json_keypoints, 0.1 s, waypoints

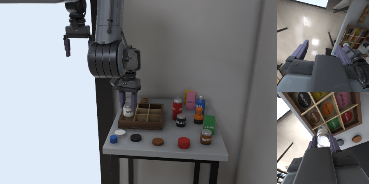R 220 -249 90, 0 0 -100, -32 -95 0, 42. L 320 -21 288, 0 0 -100, 0 -100 0, 94. Base. Camera -831 -408 555, 93 10 -35, 11 -99 0
{"right": {"points": [220.5, -249.4, 210.1, 230.1, -219.8, 90.1, 210.7, -278.4, 90.0]}, "left": {"points": [319.7, -21.0, 407.8, 319.6, -77.9, 287.8, 319.5, 36.1, 287.8]}, "base": [0.0, 0.0, 0.000]}

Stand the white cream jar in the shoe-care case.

{"right": {"points": [219.2, -248.4, 208.2, 229.1, -220.5, 88.3, 210.4, -275.2, 88.0]}, "left": {"points": [319.6, -21.4, 407.9, 319.6, -78.3, 287.8, 319.6, 35.7, 287.9]}, "base": [0.0, -0.2, 0.000]}
